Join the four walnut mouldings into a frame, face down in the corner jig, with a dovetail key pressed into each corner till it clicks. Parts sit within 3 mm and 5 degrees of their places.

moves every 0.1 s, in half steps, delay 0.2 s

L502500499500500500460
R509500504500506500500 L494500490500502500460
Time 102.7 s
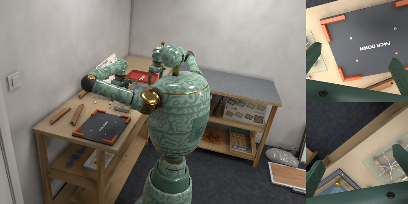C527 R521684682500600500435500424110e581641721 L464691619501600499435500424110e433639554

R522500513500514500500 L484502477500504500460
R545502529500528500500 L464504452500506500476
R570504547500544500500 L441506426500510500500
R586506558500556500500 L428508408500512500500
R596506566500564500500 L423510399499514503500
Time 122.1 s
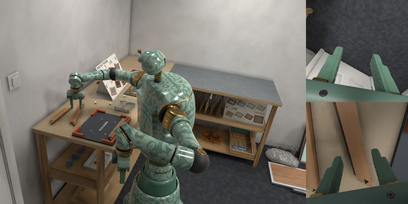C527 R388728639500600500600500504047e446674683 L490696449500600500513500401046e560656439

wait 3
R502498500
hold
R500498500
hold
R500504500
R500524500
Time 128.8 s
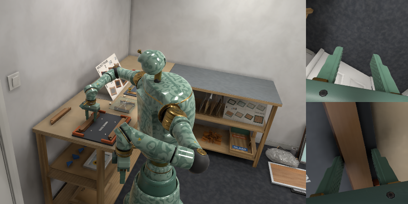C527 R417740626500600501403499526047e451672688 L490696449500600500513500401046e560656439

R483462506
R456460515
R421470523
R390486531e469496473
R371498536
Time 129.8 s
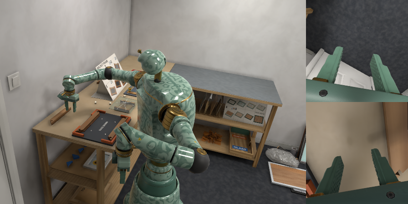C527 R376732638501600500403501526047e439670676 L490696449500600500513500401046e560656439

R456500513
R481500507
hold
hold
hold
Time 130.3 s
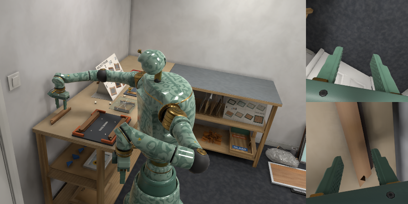C527 R362732642501600501403500525047e431670662 L490696449500600500513500401046e560656439

R500516502
R499534502
R499540502
R500538500
R500530500
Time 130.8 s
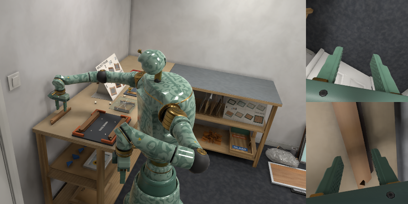C527 R361737643500600501403500525047e431672662 L490696449500600500513500401046e560656439

R500522500
hold
hold
hold
R502500501
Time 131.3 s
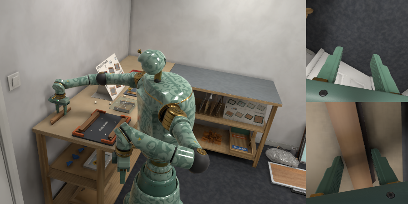C527 R361743643500600501403500525047e430675660 L490696449500600500513500401046e560656439

R502500501500502500460
R500500500500500500460
R500498500500500500465
hold
R500496502
R500482500
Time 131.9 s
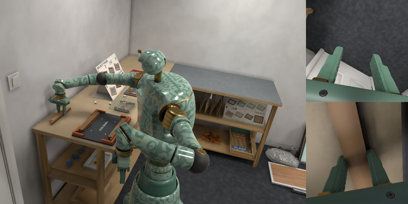C527 R361743643500600501403500525033e430675660 L490696449500600500513500401046e560656439

R502464500
R507442494500502500500
R516432488500508500500
R540446470500522500500
R564472449500536498500
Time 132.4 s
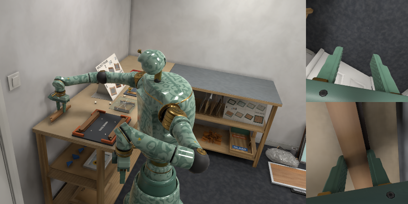C527 R362736642500600501403499526033e431672662 L490696449500600500513500401046e560656439

R584490432500548498500
R597496419500556498500
R605500415500560498500
R605500415497560497500
R603500415497560497500
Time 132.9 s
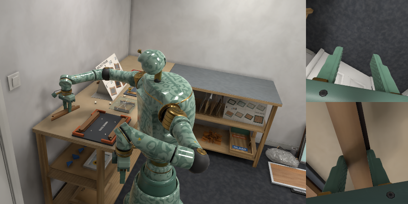C527 R379729628499600502419498558033e436671672 L490696449500600500513500401046e560656439

R603500415500560498500
R604500413500560498500
R604502413500560498500e487540462
R603500415500560498500e484546450
R603502415500558500500e479536439
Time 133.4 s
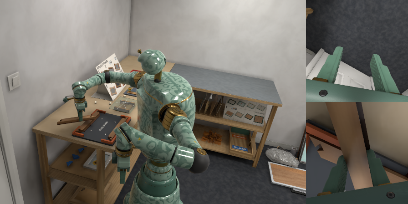C527 R406729605500600501462499592033e436676670 L490696449500600500513500401046e560656439

R599504416500556500500e473520432
R591506424500552500500e473510430
R569510444500540498500e480506443
R544510462500526498500e489502462
R520506483e494500485
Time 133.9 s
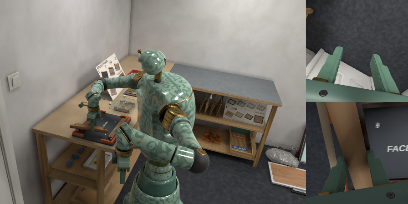C527 R432730582499600501514499599033e430684654 L490696449500600500513500401046e560656439

R507502494498504500500
hold
hold
R500508502502498500500
R499518502
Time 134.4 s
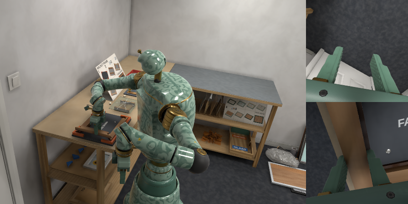C527 R438731577500600500526500596033e429684649 L490696449500600500513500401046e560656439

R498520500
R498518500
R500512502
R503506505
R504504507
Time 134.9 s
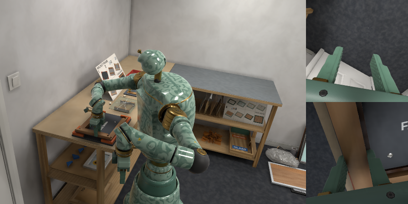C527 R438735577500600501525499597033e430686649 L490696449500600500513500401046e560656439

R502508510
R501514506
R500514502e500500502
R502514500e498494500
R500510500500500498500e498494500
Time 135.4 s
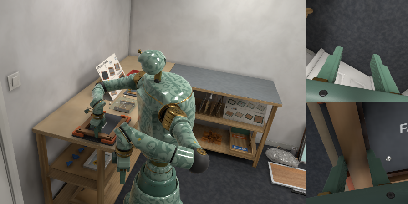C527 R438738579500600501525499597033e430687650 L490696449500600500513500401046e560656439

R500504500
hold
hold
R500502500500500502514
hold
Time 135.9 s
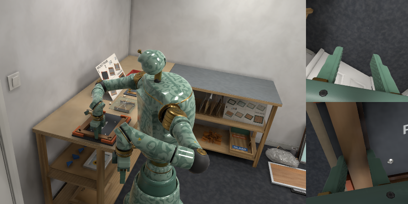C527 R438740579501600500525499597033e430686651 L490696449500600500513500401046e560656439

hold
hold
R500488502
R500470502
R496440509500496500500
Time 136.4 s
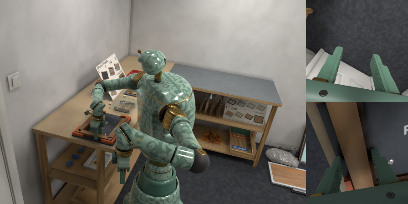C527 R438740579500600501525499597047e430687650 L490696449500600500513500401046e560656439

R486410526500490500500
R470406555500478500500
R451426586500464500500
R442446609500452500500
R440458618500448498500
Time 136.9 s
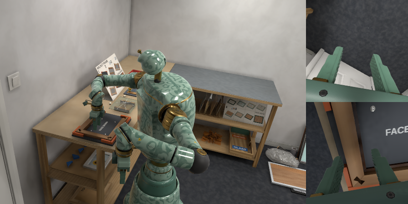C527 R434723585500600500517500599047e429675656 L490696449500600500513500401046e560656439

R443464623500444498500
R448466626500442500500
R458466630500438500500
R468466629502434500500
R481462632502432500500
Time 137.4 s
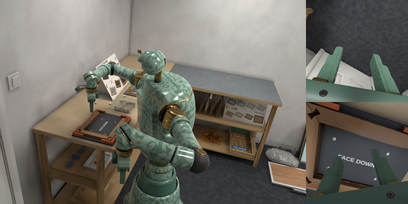C527 R419712616500600500469501595047e445662684 L490696449500600500513500401046e560656439

R493460633502430500500
R512460633502428500500
R532464630504428499500
R549468626506432499500
R565472622506436499500e612488528
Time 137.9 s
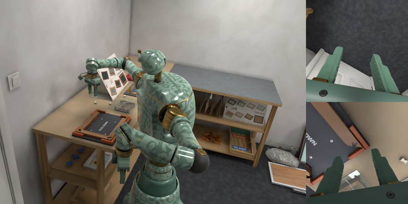C527 R416702651501600500418501557047e468658699 L490696449500600500513500401046e560656439

R578478617506440501500e622488520
R586482609506446501500e630482509
R593488601506452501500e633478496
R596492592506456499500e630478485
R584496574506466499500e610482479
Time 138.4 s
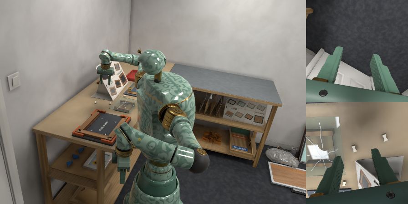C527 R433695683499600505400499503047e500655706 L490696449500600500513500401046e560656439

R559498549504478499500e576488482
R534500529504488499500e540494488
hold
R503500503
hold
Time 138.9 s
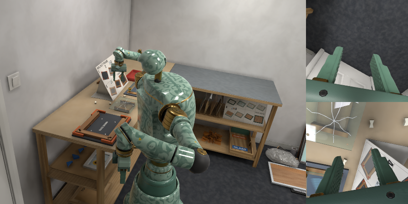C527 R452693700497600508403499475047e525651702 L490696449500600500513500401046e560656439

hold
R500498500
hold
B499499501
B497496501
B494492501
B492489501
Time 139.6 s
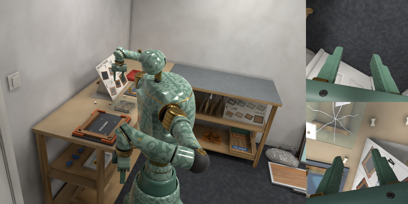C527 R452693700498600509403500475047e525651702 L490696449500600500513500401046e561656439

B490487502
B488484502
B486481502
B483478503
B481476504
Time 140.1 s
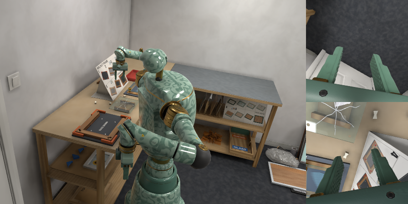C527 R454693707498600509403500475047e526651709 L493696456500600500513500401046e563656447

B480473504
B478471503
B476469504
B475467504
B474465505
